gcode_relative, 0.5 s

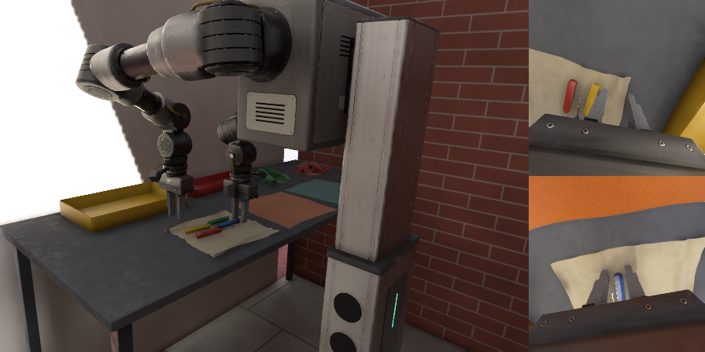R 378 -103 19, 0 0 -100, -100 0 0, 28. L 463 83 56, 0 0 -100, 100 0 0, 32. Base. Camera -392 718 448, 62 -75 -25, -76 -64 4

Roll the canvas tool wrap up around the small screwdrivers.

T1 G91 G1 X19.0 Y-2.0 Z30.5 A0.0 B0.0 C0.0 S31.2
T2 G91 G1 X1.7 Y-0.2 Z-3.6
